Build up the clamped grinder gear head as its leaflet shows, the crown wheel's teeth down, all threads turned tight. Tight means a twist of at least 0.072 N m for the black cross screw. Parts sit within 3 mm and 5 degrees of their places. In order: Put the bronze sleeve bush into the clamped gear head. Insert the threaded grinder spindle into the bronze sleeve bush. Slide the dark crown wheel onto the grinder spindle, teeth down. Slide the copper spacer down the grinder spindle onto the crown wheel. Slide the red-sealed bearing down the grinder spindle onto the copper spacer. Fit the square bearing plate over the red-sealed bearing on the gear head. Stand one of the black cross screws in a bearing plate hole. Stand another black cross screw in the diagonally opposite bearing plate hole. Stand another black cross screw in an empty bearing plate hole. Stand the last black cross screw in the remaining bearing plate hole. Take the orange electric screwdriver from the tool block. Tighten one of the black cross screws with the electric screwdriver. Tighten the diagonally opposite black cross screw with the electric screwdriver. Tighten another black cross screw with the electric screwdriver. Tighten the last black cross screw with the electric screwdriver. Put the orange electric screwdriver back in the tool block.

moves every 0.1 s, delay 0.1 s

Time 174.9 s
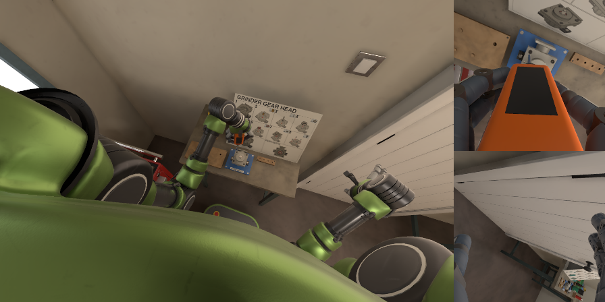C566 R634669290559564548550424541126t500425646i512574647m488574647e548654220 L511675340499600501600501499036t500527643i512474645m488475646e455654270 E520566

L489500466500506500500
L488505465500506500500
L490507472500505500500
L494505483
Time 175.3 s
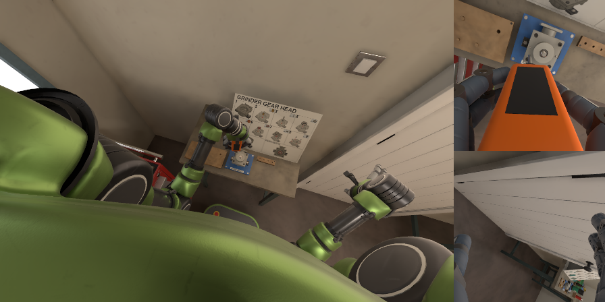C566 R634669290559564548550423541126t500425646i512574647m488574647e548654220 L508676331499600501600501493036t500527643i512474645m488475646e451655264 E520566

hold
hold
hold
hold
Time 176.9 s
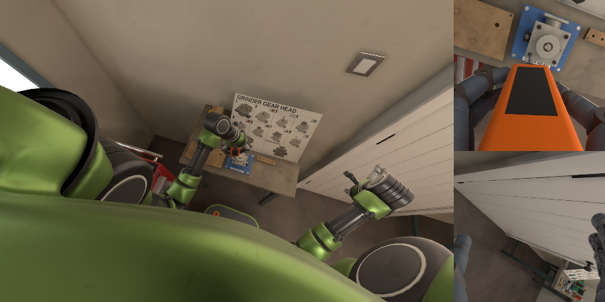C566 R634670290559564548550423541126t500425646i512574647m488574647e548654220 L507682328500600501600500491035t500527643i512474645m488475646e448655259 E520566

L498508498
hold
hold
hold
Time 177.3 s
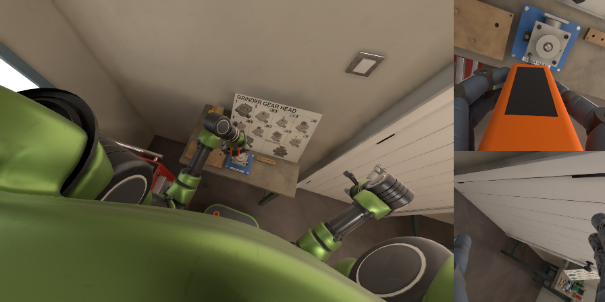C566 R634670290559564548550423541126t500425646i512574647m488574647e548654221 L507682328500600501600500491035t500527643i512474645m488475645e448655259 E520566

hold
L498508498
hold
hold
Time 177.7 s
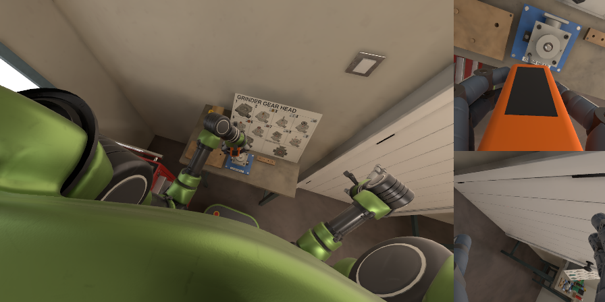C566 R634670290559564548550423541126t500425646i512574647m488574647e548654221 L507682328500600501600500491035t500527643i512474645m488475645e448655259 E520566

L498508499
hold
L498508499
hold
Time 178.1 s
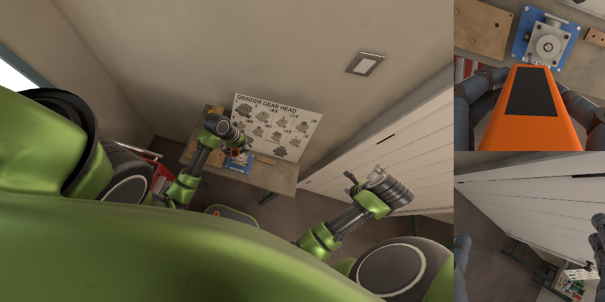C566 R634670290559564548550423541126t500425646i512574647m488574647e548654221 L507682328500600502600500491035t500527643i512474645m488475645e448655259 E520566

hold
hold
L498508499
hold
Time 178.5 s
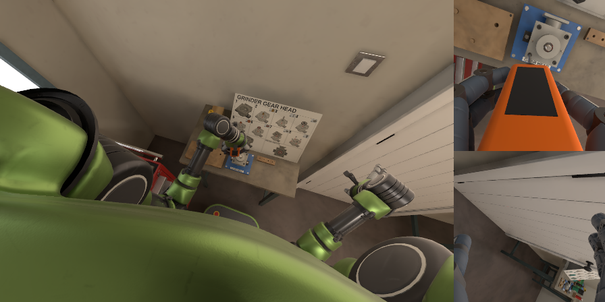C566 R634670290559564548550423541126t500425646i512574647m488574647e548654221 L507682328500600501600500491035t500527643i512474645m488475645e448655259 E520566

hold
hold
hold
hold
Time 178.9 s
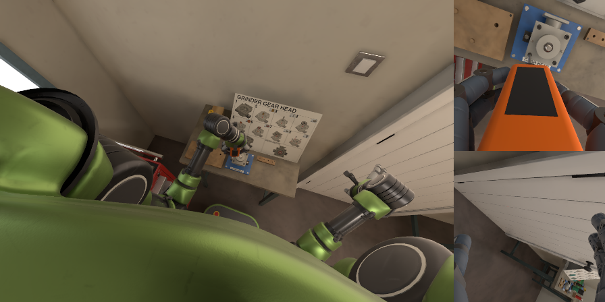C566 R634670290559564548550423541126t500425646i512574647m488574647e548654221 L507683328500600501600500491035t500527643i512474645m488475645e448655259 E520566

L498507498
hold
L498507498
hold
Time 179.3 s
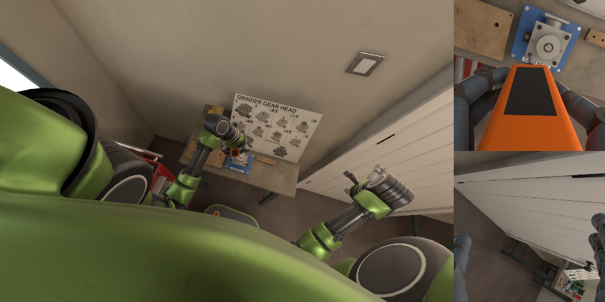C566 R634669290559564548550423541126t500425646i512574647m488574647e548654221 L507683328500600501600500492035t500527643i512474645m488475645e448654258 E520566

hold
hold
hold
hold
hold
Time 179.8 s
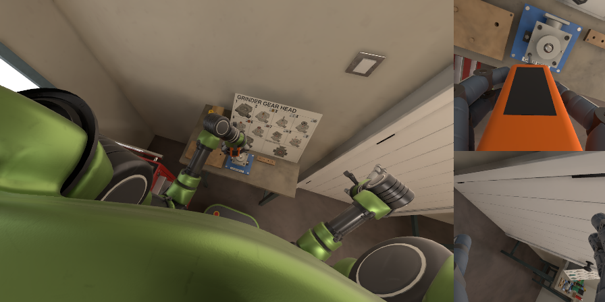C566 R634669290559564548550423541126t500425646i512574647m488574647e548654221 L507683328500600501600500493035t500527643i512473645m488475645e447654258 E520566

hold
L499504499499501501500
L500502499499498501500
L500500500499496501500
L500498500500495500500
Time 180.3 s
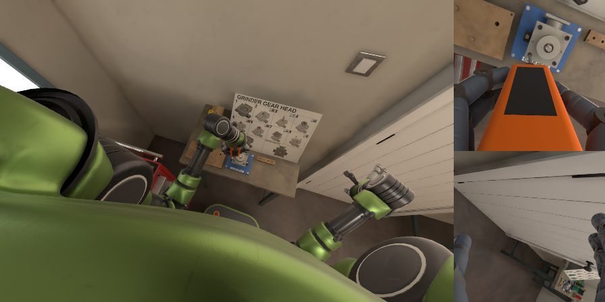C566 R634669290559564548550423541126t500425646i512574647m488574647e548654221 L507682328500600501600500495035t500527643i512474645m488475645e447654258 E520566

L500496500500496500500
L499493499
L499490499
L499488499
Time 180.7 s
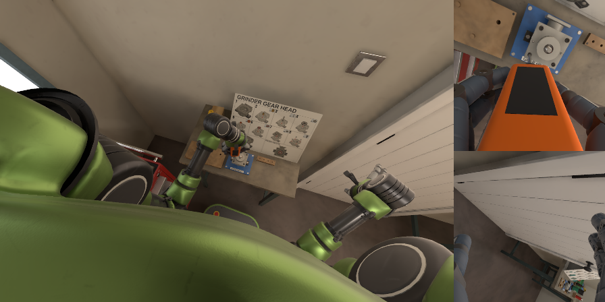C566 R634669290559564548550423541126t500425646i512574647m488574647e548654220 L507681328500600501600500500036t500527643i512474645m488475646e447654258 E520566

L500487499
L501484500
L507479503500501500500
L516475508500502500500
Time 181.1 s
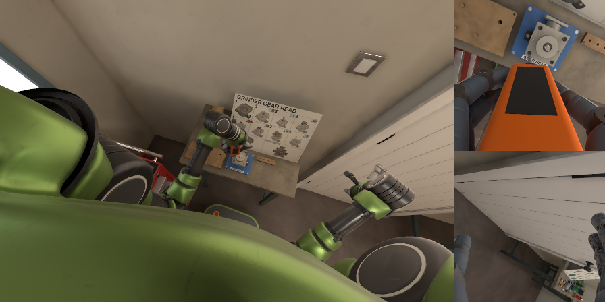C566 R634669290559564548550423541126t500425646i512574647m488574647e548654220 L507677328500600501600500500036t500527643i512474645m488475646e448655259 E520566

L531481515500504500500
L543492521500506500500
L543508521500506500500
L534518516500505500500
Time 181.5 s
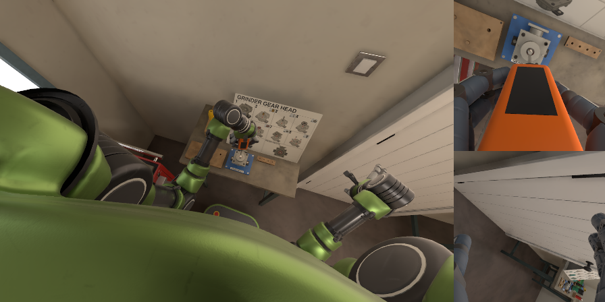C566 R634669290559564548550423541126t500425646i512574647m488574647e549654220 L518672333500600501600500495036t500527643i512474645m488475646e455654269 E520566

L519517508
L508510502
hold
hold
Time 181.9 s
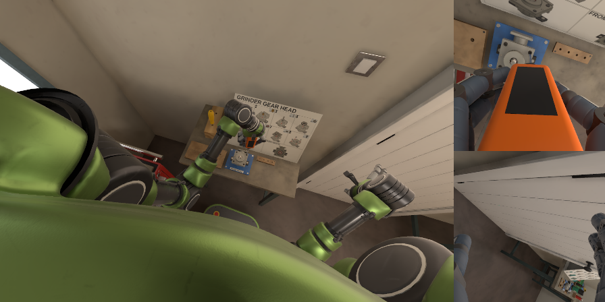C566 R634669290559564548550424541126t500425646i512574647m488574647e548654220 L525678336499600500600501491036t500527643i512474645m488475646e459653274 E520566

hold
hold
L499501500
L499504500
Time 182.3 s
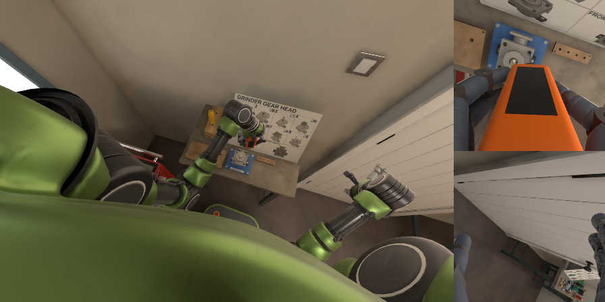C566 R634670290559564548550424541126t500425646i512574647m488574647e548654220 L525678337500600501600501491036t500527643i512474645m488475646e459653274 E520566

L499506499
L499506499
L499504499
L499504499
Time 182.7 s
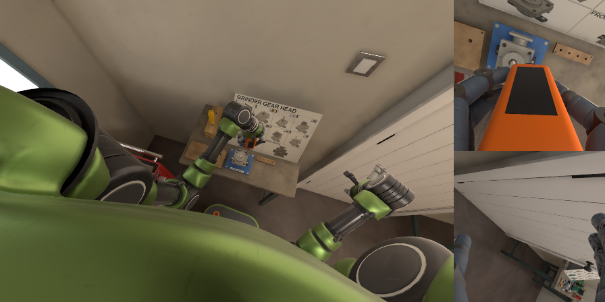C566 R634669290559564548550423541126t500425646i512574647m488574647e548654220 L525680337499600500600501491036t500527643i512474645m488475646e458654273 E520566

L499504499
L498505499
L498505498
L497506498
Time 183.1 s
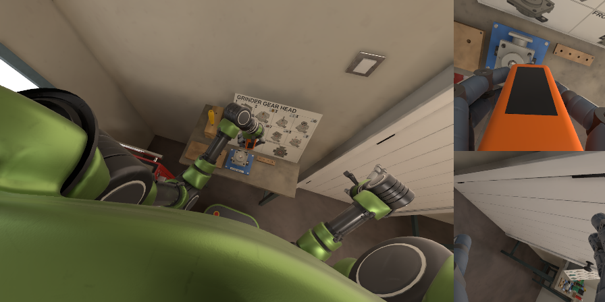C566 R634670290559564548550423541126t500425646i512574647m488574647e548654220 L525681337500600501600500491035t500527643i512474645m488475646e458654273 E520566

L498507498
L498508498
L498508498
hold
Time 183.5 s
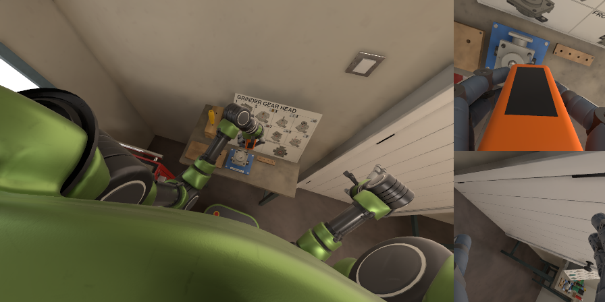C566 R634670290559564548550423541126t500425646i512574647m488574647e548654221 L525682337500600501600500491035t500527643i512474645m488475646e458654273 E520566

hold
hold
L498508498
hold
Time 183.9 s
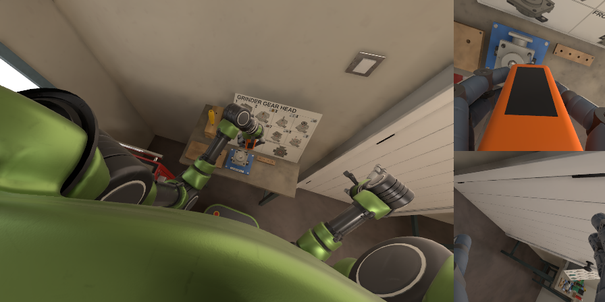C566 R634670290559564548550423541126t500425646i512574647m488574647e548654221 L525682337500600501600500491035t500527643i512474645m488475646e458654273 E520566

hold
L498508499
hold
L498508499
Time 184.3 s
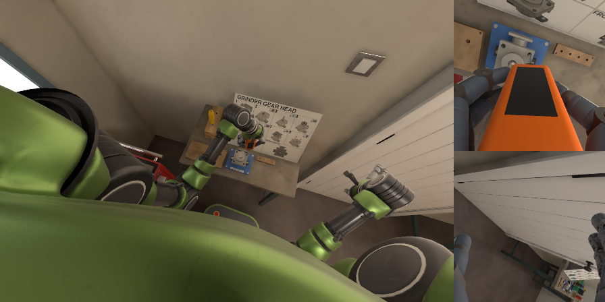C566 R634670290559564548550423541126t500425646i512574647m488574647e548654221 L525682337500600501600500491035t500527643i512474645m488475646e458654273 E520566

hold
L498508498
hold
L498508498
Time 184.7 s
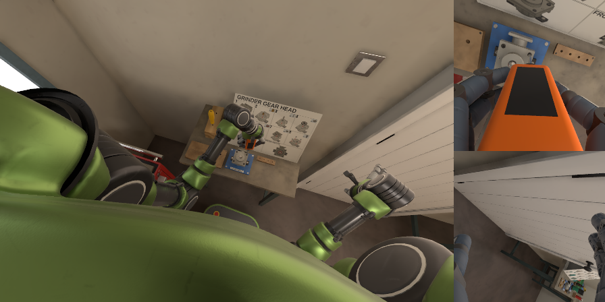C566 R634670290559564548550423541126t500425646i512574647m488574647e548654221 L525682337500600501600500491035t500527643i512474645m488475646e458654273 E520566

hold
L498508499
hold
L498508499
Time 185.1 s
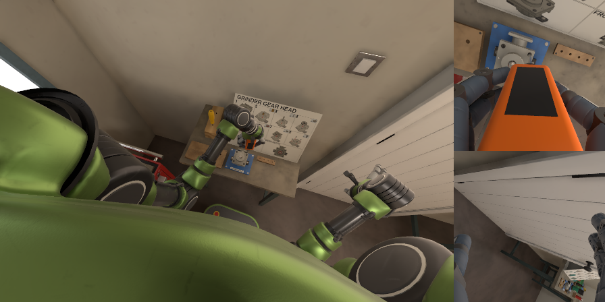C566 R634670290559564548550423541126t500425646i512574647m488574647e548654221 L525682337500600501600500491035t500527643i512474645m488475646e458654273 E520566

hold
hold
hold
L498507498
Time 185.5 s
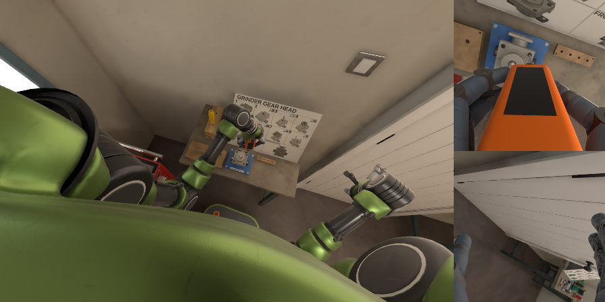C566 R634669290559564548550423541126t500425646i512574647m488574647e549654221 L525683337500600501600500492035t500527643i512473645m488475645e458654273 E520566

hold
hold
L499504498500501501500
L500501499500499501500
L500500500500496501500
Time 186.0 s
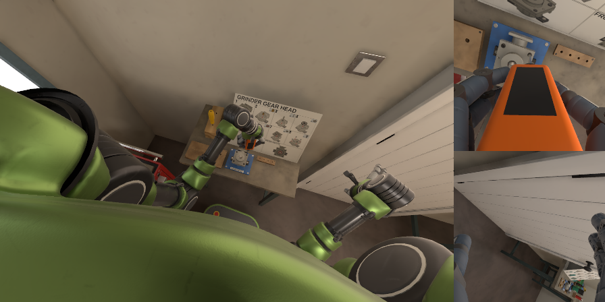C566 R634670290559564548550423541126t500425646i512574647m488574647e548654221 L525683337500600501600500493035t500527643i512473645m488475645e457654272 E520566

L500498500500494500500
L500496500
L500493499
L500490499
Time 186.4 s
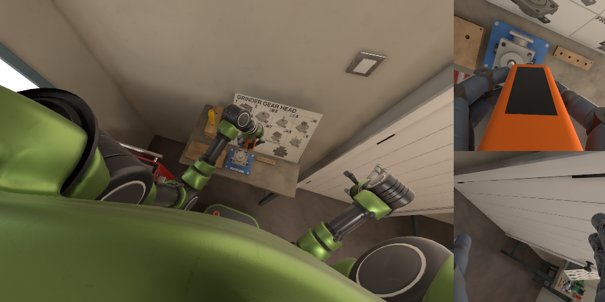C566 R634669290559564548550423541126t500425646i512574647m488574647e548654220 L525682337500600500600500499036t500527643i512474645m488475646e457654272 E520566

L499488499
L499487499
L498484500
L496477504
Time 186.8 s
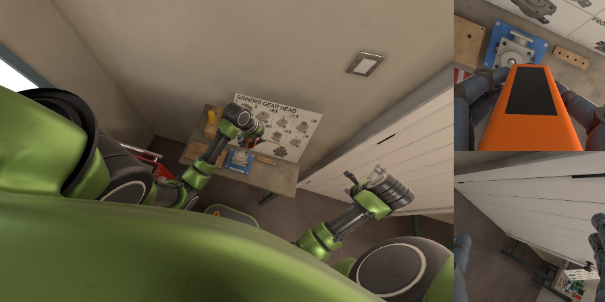C566 R634669290559564548550423541126t500425646i512574647m488574647e548654220 L525679337500600501600500499036t500527643i512474645m488475646e458654272 E520566

L493469509
L486463520
L478460532
L471468543
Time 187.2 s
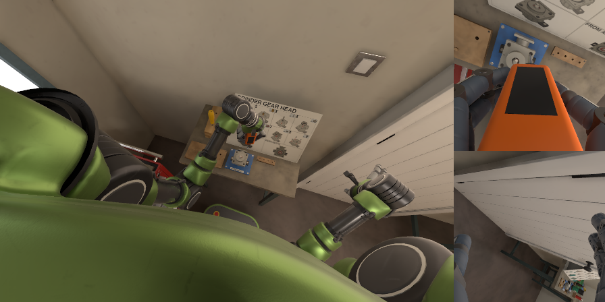C566 R634669290559564548550423541126t500425646i512574647m488574647e548654220 L523670340500600501600500499036t500527643i512474645m488475646e460653276 E520566

L467477550
L464488553
L463494555500500501500
L462497555
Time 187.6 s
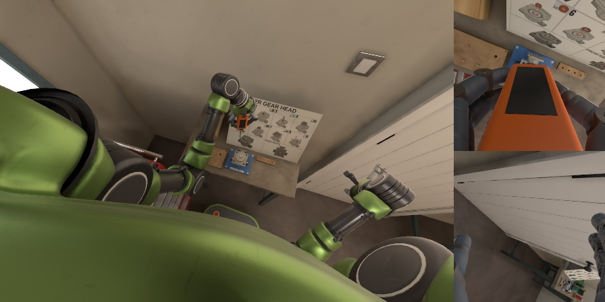C566 R634670290559564548550424541126t500425646i512574647m488574647e548654220 L513662355501600501600500499036t500527643i512474645m488475646e462650288 E520566

L463498555
L463499555
L463499555
L463502555
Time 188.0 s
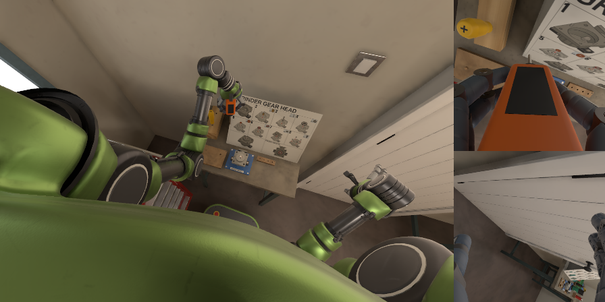C566 R634669290559564548550423541126t500425646i512574647m488574647e548654220 L501662374500600500600500499035t500527643i512474645m488475646e461646301 E520566

L464506554
L466517550
L470527545
L477534534
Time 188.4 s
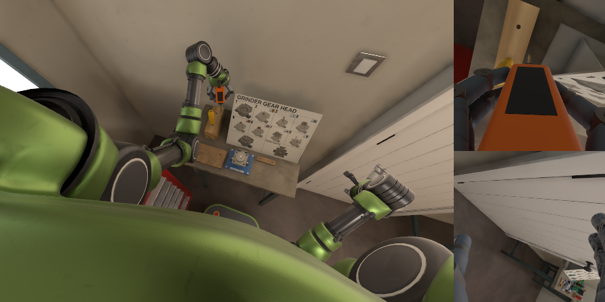C566 R634669290559564548550423541126t500425646i512574647m488574647e548654219 L487665395500600500600500499035t500527643i512474645m488475646e457638315 E520566

L484533523
L492523511
hold
hold
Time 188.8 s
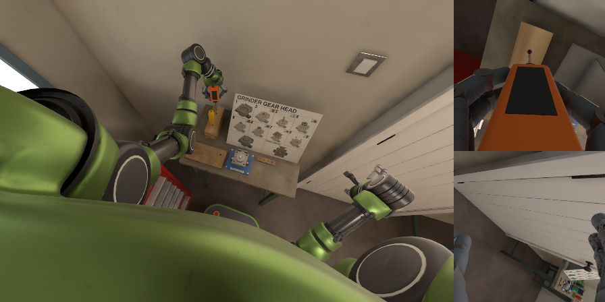C566 R634669289559564548550423541126t500425646i512574647m488574647e548654219 L482675403500600500600500499035t500527643i512474645m488475646e456636318 E520566

hold
hold
hold
hold
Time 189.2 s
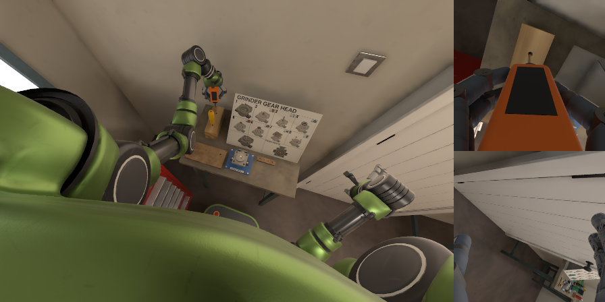C566 R634669290559564548550423541126t500425646i512574647m488574647e548654219 L482676403500600501600500499035t500527643i512474645m488475646e456636318 E520566

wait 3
L501499498
L502501498
L502503498
L501504498
L500504498
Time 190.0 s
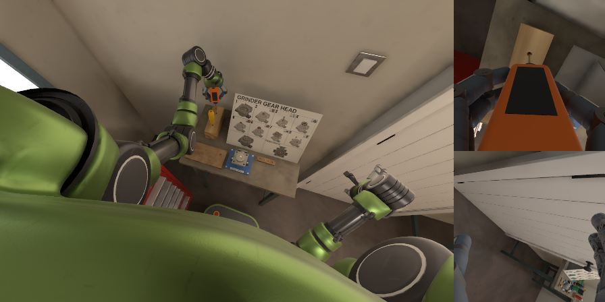C566 R634669290559564548550423541126t500425646i512574647m488574647e548654219 L483677403500600501600500499035t500527643i512474645m488475646e456636318 E520566

L500504498
L500505499
L500505499
L500505499
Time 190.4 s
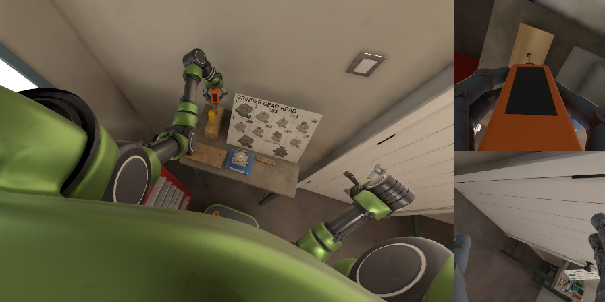C566 R634669290559564548550423541126t500425646i512574647m488574647e548654219 L483679403500600501600500499035t500527643i512474645m488475646e456637317 E520566

L500505499
hold
hold
hold
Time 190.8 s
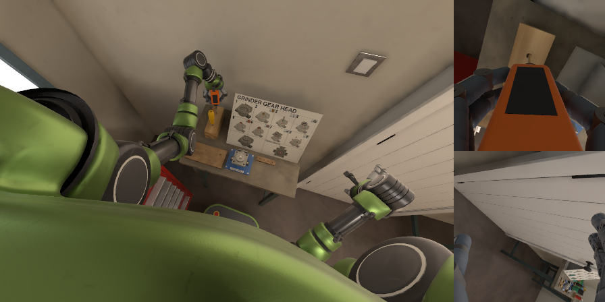C566 R634669290559564548550423541126t500425646i512574647m488574647e548654219 L483681403500600500600500499035t500527643i512474645m488475646e456637317 E520566

hold
L499504498499499500500
L498510498
L498518498
L499526497
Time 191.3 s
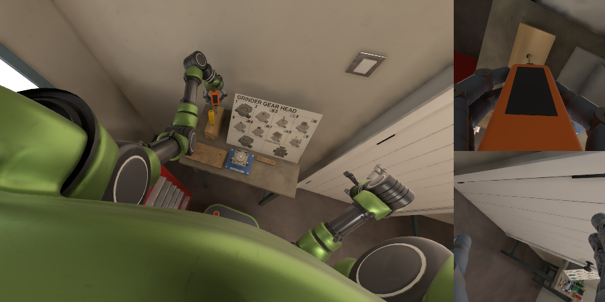C566 R634669290559564548550423541126t500425646i512574647m488574647e548654220 L483682403500600500600500500035t500527643i512474645m488475646e456637317 E520566

L499532497
L499522499
L499516498
L500510498
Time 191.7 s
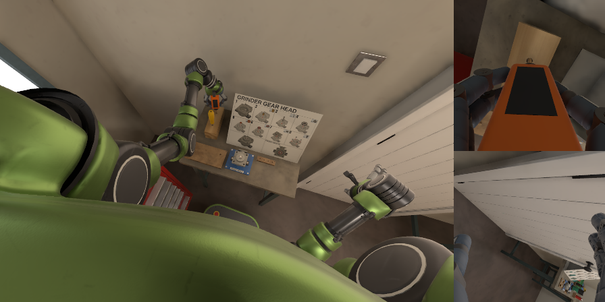C566 R634669290559564548550424541126t500425646i512574647m488574647e548654219 L482691402500600499600500500036t500527643i512474645m488475646e456637316 E520566

L500507498
L500504498
hold
hold
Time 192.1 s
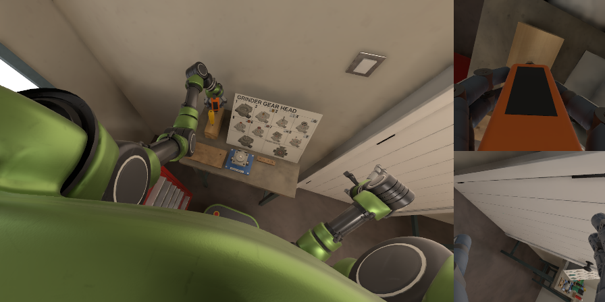C566 R634669290559564548550423541126t500425646i512574647m488574647e548654220 L482695403500600500600500500036t500527643i512474645m488475646e456637316 E520566

hold
hold
hold
L500499498t500483495i500513497m500513497
Lt500499500i500501500m500501500
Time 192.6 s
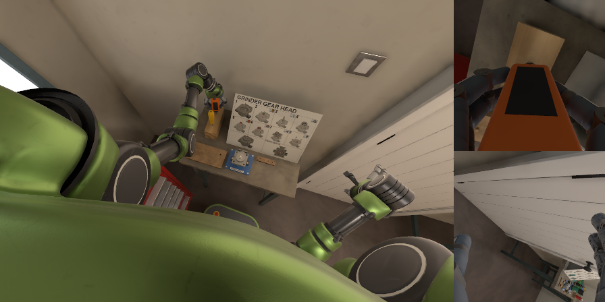C566 R634669290559564548550423541126t500425646i512574647m488574647e548654219 L482695402500600500600500500036t500527643i512474645m488475646e456637316 E520566

Lt500501500i500499500m500499500
Lt500502500i500497500m500498500
Lt500503500i500497500m500497500
Lt500507500i500492500m500491500
Lt500508501i500492500
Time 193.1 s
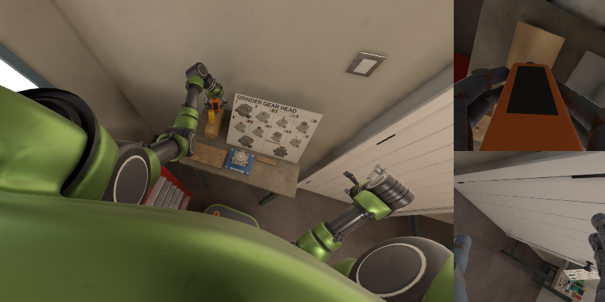C566 R634669290559564548550423541126t500425646i512574647m488574647e548654220 L482695402500600500600500500042t500530644i512471646m488472646e456637316 E520566

Lt500506501
hold
Li500499501
L500493499
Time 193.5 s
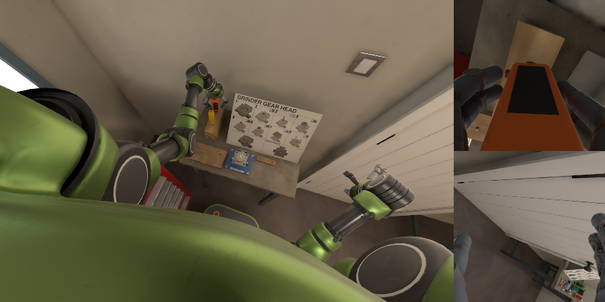C566 R634669290559564548550423541126t500425646i512574647m488574647e548654220 L482695402500600500600500500057t500538645i512463646m488464646e456637316 E520566

L500483499
L500469499
L500456499
L499446499
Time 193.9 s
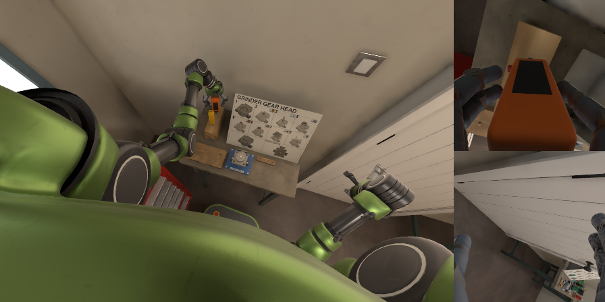C566 R634669290559564548550423541126t500425646i512574647m488574647e548654220 L482689402500600500600500500057t500538645i512463647m488464646e456637316 E520566

L499441499
L495443501
L486449504
L473459508
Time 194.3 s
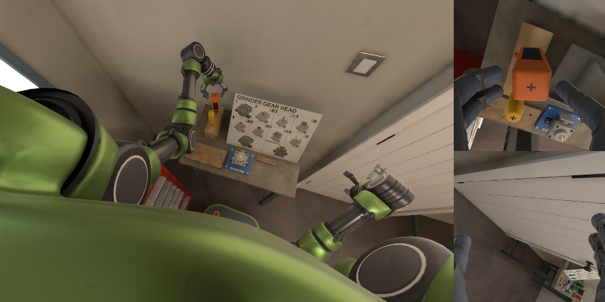C566 R634669290559564548550423541126t500425646i512574647m488574647e548654220 L482670403500600500600500500057t500538645i512463647m488464646e456636319 E520566

L460470512
L455480513
L458487512
L470491509
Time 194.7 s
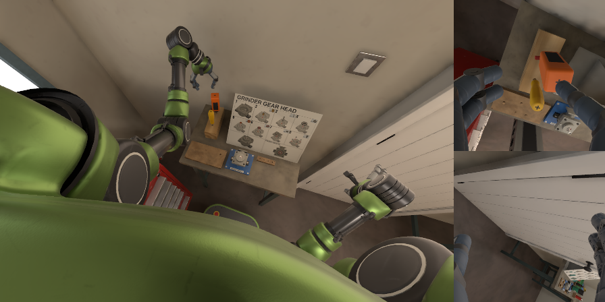C566 R634669290559564548550423541126t500425646i512574647m488574647e548654220 L469660407500600500600500500057t500538645i512463647m488464646e452632324 E520566

L483495504
hold
hold
hold
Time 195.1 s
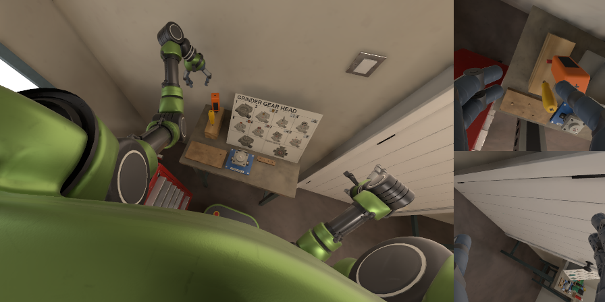C566 R634669290559564548550423541126t500425646i512574647m488574647e548654220 L463659409500600499600500500057t500538645i512463647m488464646e448629326 E520566

hold
hold
hold
hold
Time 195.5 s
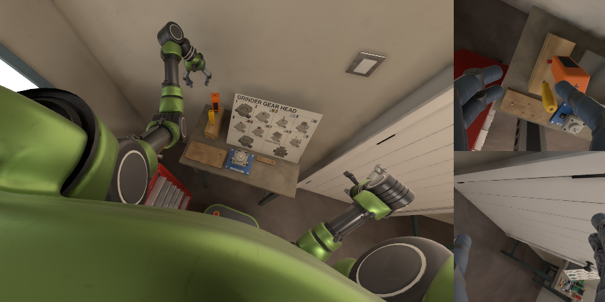C566 R634669290559564548550423541126t500425646i512574647m488574647e548654220 L463659409500600500600500500057t500538645i512463647m488464646e448629326 E520566

hold
hold
L500499499
hold
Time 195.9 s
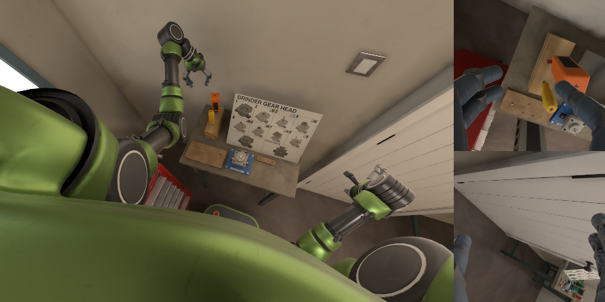C566 R634669290559564548550423541126t500425646i512574647m488574647e548654220 L463659409500600500600500500057t500538645i512463647m488464646e448629326 E520566

done
